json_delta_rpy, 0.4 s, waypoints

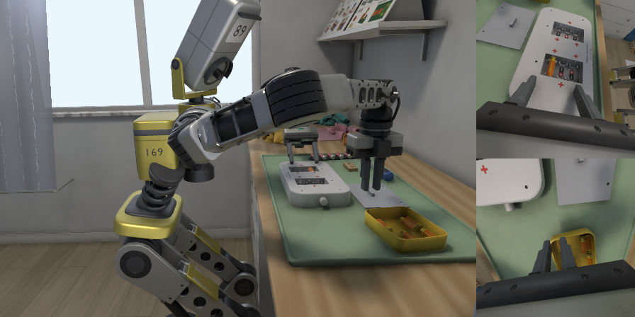R 453 -225 95, 0 0 -100, 99 11 0, 17. L 367 111 63, 0 -76 -65, -100 0 0, 70. Base. Camera 135 -999 383, 1 96 -27, 100 -2 -2

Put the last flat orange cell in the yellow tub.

{"right": {"position": {"x": -29.8, "y": 114.0, "z": 2.3}, "rotation": {"roll": -0.2, "pitch": -0.2, "yaw": -3.3}}, "left": {"position": {"x": -0.7, "y": 0.5, "z": -8.8}, "rotation": {"roll": 1.0, "pitch": -0.1, "yaw": -0.3}}, "base": {"forward": -0.2, "left": 0.0, "turn_left": 0.0}}
